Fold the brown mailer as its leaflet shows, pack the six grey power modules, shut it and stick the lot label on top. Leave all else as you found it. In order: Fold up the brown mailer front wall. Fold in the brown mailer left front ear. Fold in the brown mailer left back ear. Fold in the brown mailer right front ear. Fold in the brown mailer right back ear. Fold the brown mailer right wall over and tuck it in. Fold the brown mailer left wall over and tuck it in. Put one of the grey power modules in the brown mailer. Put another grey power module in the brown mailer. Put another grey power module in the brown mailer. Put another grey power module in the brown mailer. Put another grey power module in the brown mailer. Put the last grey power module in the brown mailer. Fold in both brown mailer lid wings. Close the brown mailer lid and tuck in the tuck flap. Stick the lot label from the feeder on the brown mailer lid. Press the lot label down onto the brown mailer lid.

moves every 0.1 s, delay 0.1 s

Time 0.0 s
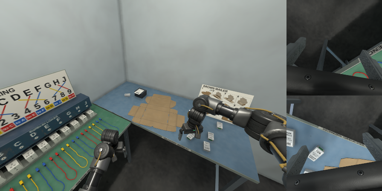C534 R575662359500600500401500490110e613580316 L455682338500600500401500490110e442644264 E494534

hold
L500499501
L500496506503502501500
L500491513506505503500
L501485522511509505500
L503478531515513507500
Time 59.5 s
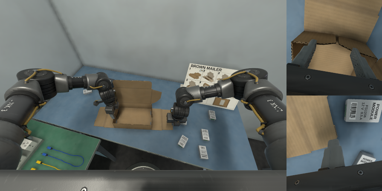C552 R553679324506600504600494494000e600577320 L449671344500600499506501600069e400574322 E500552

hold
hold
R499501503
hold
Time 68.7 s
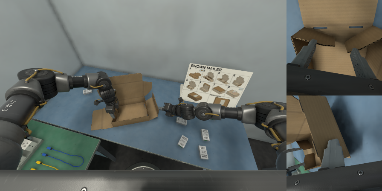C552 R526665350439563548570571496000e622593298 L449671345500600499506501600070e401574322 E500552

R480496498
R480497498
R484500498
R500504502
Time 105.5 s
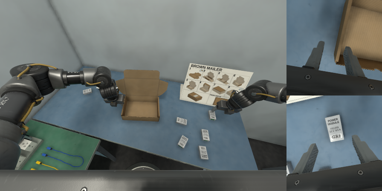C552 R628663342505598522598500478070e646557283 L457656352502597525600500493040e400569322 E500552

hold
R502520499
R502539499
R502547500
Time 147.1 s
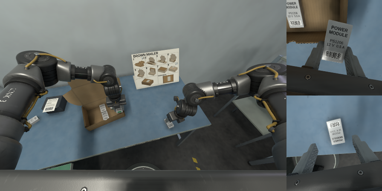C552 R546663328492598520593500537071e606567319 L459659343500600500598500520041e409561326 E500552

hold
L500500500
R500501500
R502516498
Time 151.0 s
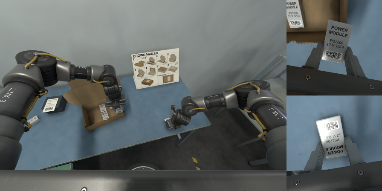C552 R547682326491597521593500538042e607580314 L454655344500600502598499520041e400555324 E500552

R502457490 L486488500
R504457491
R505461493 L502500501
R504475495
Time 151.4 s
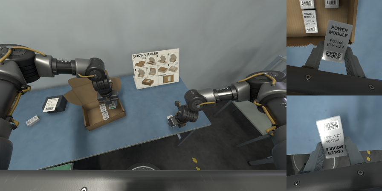C552 R549667324491597521593500538042e610571317 L450649345501600505598498520041e398553324 E500552

hold
hold
hold
R500500500
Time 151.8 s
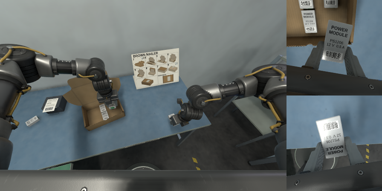C552 R549661322491597521593500538042e610567317 L450649345501600505598498520041e398553323 E500552

B500500505
B500500518
L499500499 B500500537
R497499500 L497500499 B500500553
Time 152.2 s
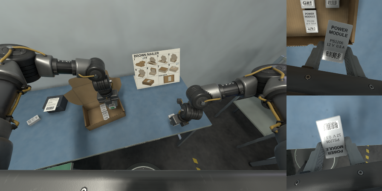C552 R549661322491597521593500538042e607567319 L449649345500600504598499520041e395553321 E500552

L496500499 B500500562
B500500562
B500500553
B500500537
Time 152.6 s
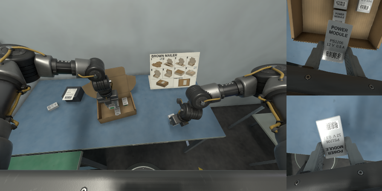C552 R549661322492598521593500538042e609567319 L450649345501600504598498520041e397553321 E500552

B500500518
L503499500
R502500499
hold
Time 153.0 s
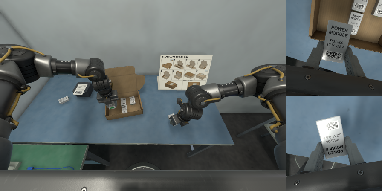C552 R549661322492597521593500538042e610567317 L449649345501600505598498520041e398553323 E500552

hold
L499500500
hold
hold
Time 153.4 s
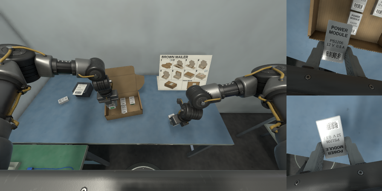C552 R549661322491597521593500538042e610567317 L450649345501600505598498520041e398553323 E500552

hold
L495510512505500502500
L489521525510500503500
L485528532512500504500
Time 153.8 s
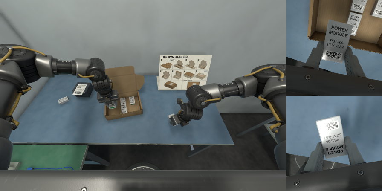C552 R549661322491597521593500538042e610567317 L448652348499600508598499520041e398556323 E500552

L486525531512499503500
L491516520509499502500
L496506508
hold
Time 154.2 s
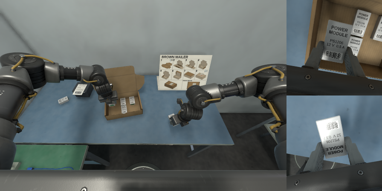C552 R549661322491597521593500538042e610567317 L444660358495598522598500521041e399561323 E500552

hold
hold
L498516511
L496532521
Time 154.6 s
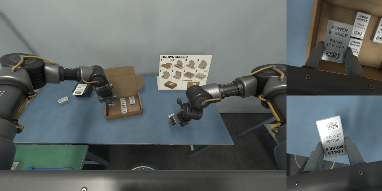C552 R549661322491597521593500538042e610567317 L444660358495597522598500521041e399561323 E500552

L495539522500501500500
L497535519
L498530513
L499526508
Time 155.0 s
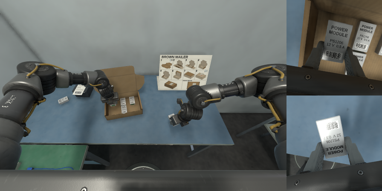C552 R549661322491597521593500538042e610567317 L442675366496598522598500520041e405572323 E500552

L499524506
L499522505
L499514503
hold
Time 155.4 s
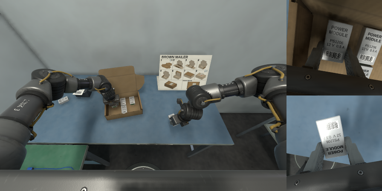C552 R549661322491597521593500538042e610567317 L442684369496597522598500520041e408577323 E500552

L500500500
hold
hold
L501500500500500500514
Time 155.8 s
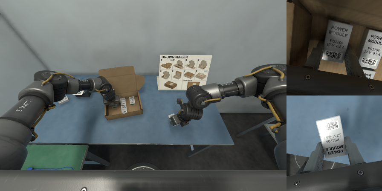C552 R549661322491597521593500538042e610567317 L441685369496597522598500520041e408578323 E500552

L501500500500500500510
hold
hold
hold
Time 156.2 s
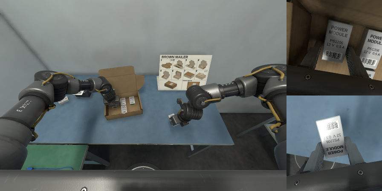C552 R549661322491597521593500538042e610567317 L442685369496597522598500520051e409579322 E500552

hold
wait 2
L501480495e493482503
L502459488
L503445479
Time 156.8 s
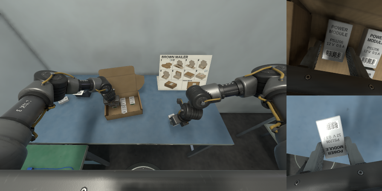C552 R549661322491597521593500538042e610567317 L442684368496597522598500520051e408577323 E500552

L500447470499502501500
L482455467498509501500
L462466468496516502500
L443478471494522503500
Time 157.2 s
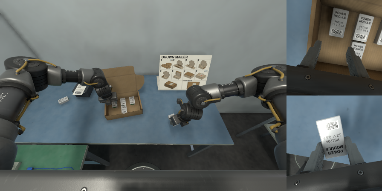C552 R549661322491597521593500538042e609567317 L438661357496598522599501512051e390559320 E500552

L435484474493525503500
L431488475493526503500e448479464
L432488476493527503500
L434488477494526503500
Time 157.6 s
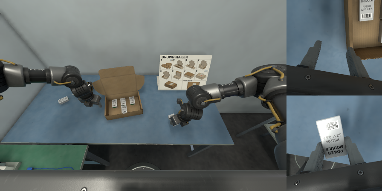C552 R549661322491597521593500538042e610567317 L413655346498599514597505478051e371551305 E500552

L434489477494526503500e459494457
L432489476494526503500
L437489478494525503500
L459493486496516502500
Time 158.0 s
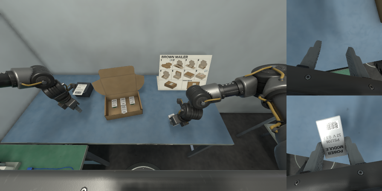C552 R549661322491597521593500538042e610567317 L386650337498600507583505444051e356548289 E500552

L484497494498507501500
Le499502499
hold
hold
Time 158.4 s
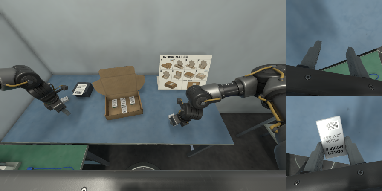C552 R549661322491597521593500538042e610567317 L379649335498600504576504436051e355548286 E500552

hold
B500500503
B500500510
B500500515
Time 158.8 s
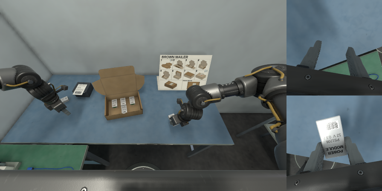C552 R549661322491597521593500538042e610567318 L379649335498600504577504436051e354548286 E500552

B500500511
L499500500 B506500504
B519500500
B535500500
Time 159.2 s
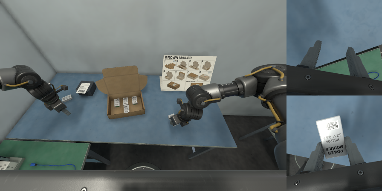C552 R549660323492597521593500538042e611567320 L379649335498600504577504436051e355549289 E500552

B549500500
B557500500
B560500500
B556500501
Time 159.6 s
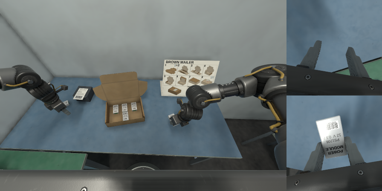C552 R549661322491597521593500538042e610567320 L379649334498600504577504436051e354548289 E500552

B548500501
B536500500
B519500500
hold
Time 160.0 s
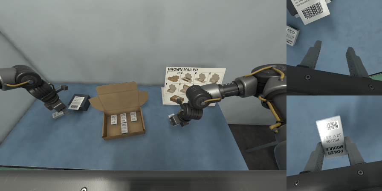C552 R549661322491598520593500538042e610567316 L379649334498600504577504436051e354548286 E500552

hold
hold
hold
hold
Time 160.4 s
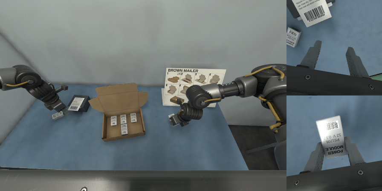C552 R549660323491597521593500538042e610567318 L379649335498600504577504436051e355548288 E500552

hold
hold
hold
hold
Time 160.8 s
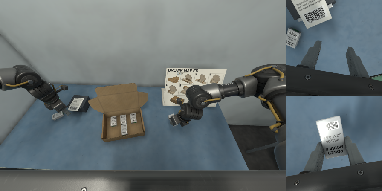C552 R549661322491598520593500538042e610567317 L379649334498600504577504436051e354548286 E500552

hold
L479507506501504497519
L457514510503508495500
L443518511504510494500
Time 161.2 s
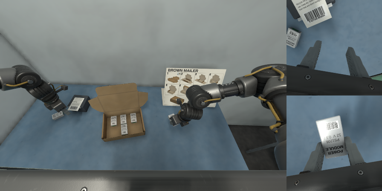C552 R549661322491597521593500538042e610567317 L377650335499600504575504434051e354549286 E500552

L443518512505510493500
L444518512505510493500
L445518512504510494500
L448517512504510494500
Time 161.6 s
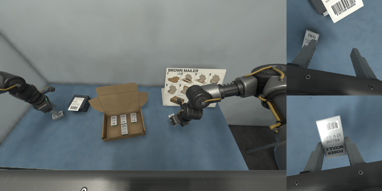C552 R549661322492597521593500538042e610567317 L352658341511599510565500424070e353556283 E500552

L450515512504509494500
L464510508503506496500
L483504504502503499500
hold
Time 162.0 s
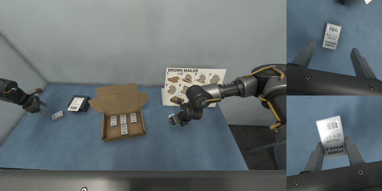C552 R549661322492597521593500538042e610567317 L335663344519597512556499417070e359564290 E500552

hold
hold
hold
L500501500
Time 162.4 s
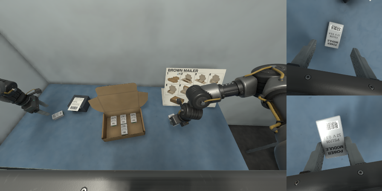C552 R549661322491597521593500538042e610567317 L335663345519597513556500417070e358564291 E500552

L500501501
hold
hold
hold
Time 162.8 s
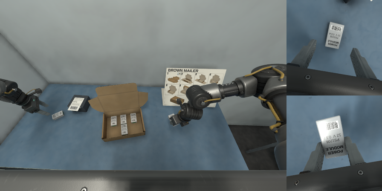C552 R549661322491597521593500538042e610567317 L335663345519597513556500417070e359564291 E500552

hold
L498520498
L497538496
L499546497
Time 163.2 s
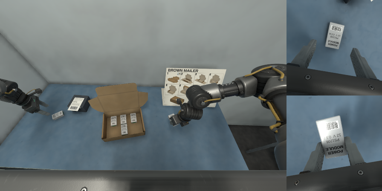C552 R549661322491597521593500538042e610567317 L334668344519597512556500417070e361570293 E500552

L500541500
L503535502
L504528502
L503516502
